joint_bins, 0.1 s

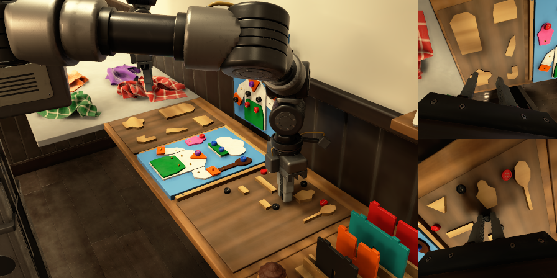R joints 86 28 -122 81 -56 1 -33, 555 -280 23, 0 0 -100, -4 -100 0, 16. L joints 104 37 -125 137 -64 -10 -13, 365 262 149, 0 0 -100, -28 -96 0, 41. Torso joints 894. Base. Camera 153 -964 607, 27 83 -48, 94 -34 -6

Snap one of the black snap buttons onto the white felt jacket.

133 129 131 136 123 127 134 1 128 128 128 128 128 128 128 94 128 128 128 128
